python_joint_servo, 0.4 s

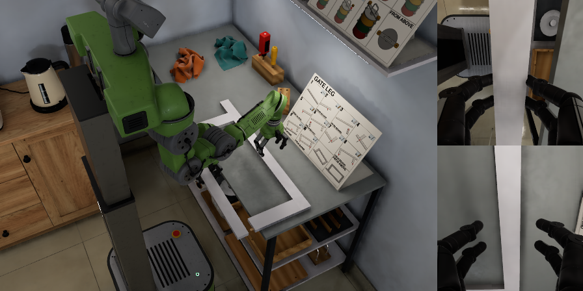R joints -18 5 63 27 39 -117 58, 549 -44 88, 0 0 -100, 100 -2 0, 75, tips 18 -46 146, 18 45 146, -18 46 146, -18 -46 146. L joints -49 -44 63 77 41 -120 -92, 267 -14 25, 0 0 -100, 100 -2 0, 38, tips 18 26 145, 18 -28 145, -18 -27 145, -18 27 145. Torso joints 737. Base. Camera -215 -1082 1463, 31 61 -73, 89 -46 -1
right.servo_j([-0.316, 0.087, 1.108, 0.470, 0.689, -2.044, 1.020])
right.gripper.move(0.075)
right.move_thumb(0.018, -0.046, 0.146)
right.move_index(0.018, 0.045, 0.146)
right.move_middle(-0.018, 0.046, 0.146)
right.move_ring(-0.018, -0.046, 0.146)
left.servo_j([-0.853, -0.762, 1.106, 1.348, 0.709, -2.089, -1.601])
left.gripper.move(0.038)
left.move_thumb(0.018, 0.026, 0.145)
left.move_index(0.018, -0.028, 0.145)
left.move_middle(-0.018, -0.027, 0.145)
left.move_ring(-0.018, 0.027, 0.145)
torso.move(0.737)
base.move(0.000, 0.000, 0.000)

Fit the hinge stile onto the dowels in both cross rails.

right.servo_j([-0.318, 0.100, 1.040, 0.474, 0.649, -1.969, 0.982])
right.gripper.move(0.066)
right.move_thumb(0.018, -0.042, 0.146)
right.move_index(0.018, 0.042, 0.146)
right.move_middle(-0.018, 0.042, 0.146)
right.move_ring(-0.018, -0.042, 0.146)
left.servo_j([-0.853, -0.762, 1.108, 1.349, 0.711, -2.092, -1.600])
left.gripper.move(0.023)
left.move_thumb(0.018, -0.018, 0.120)
left.move_index(0.019, 0.032, 0.095)
left.move_middle(-0.017, 0.032, 0.095)
left.move_ring(-0.017, -0.033, 0.101)
